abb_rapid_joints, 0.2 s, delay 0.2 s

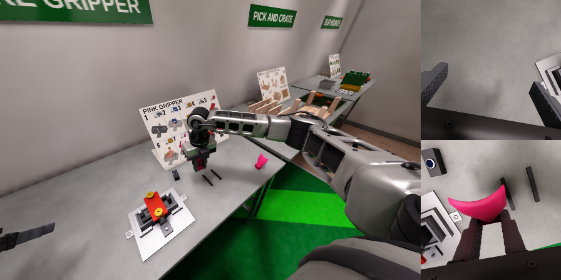R joints 71 38 -78 93 -103 89 50, 469 -159 106, -1 4 -100, 7 -100 -4, 25. L joints -1 57 6 132 -122 79 14, 410 296 176, 55 -20 -81, -34 -94 0, 110. Torso joints 439. Base. Camera 118 -37 525, 71 -34 -61, -43 -90 0
T_ROB_R: MoveAbsJ [71.0,37.5,-78.2,93.0,-103.1,89.3,50.0], vmax, fine, tool0;
T_ROB_R: g_MoveTo 25.4;
T_ROB_L: MoveAbsJ [-1.5,57.4,6.3,132.0,-121.7,79.2,13.6], vmax, fine, tool0;
T_ROB_L: g_MoveTo 110.0;
Set_torso [439.0];
Set_base [0.0,0.0,0.0];

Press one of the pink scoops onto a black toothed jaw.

T_ROB_R: MoveAbsJ [71.3,36.6,-77.5,94.6,-101.1,87.3,35.0], vmax, fine, tool0;
T_ROB_R: g_MoveTo 0.2;
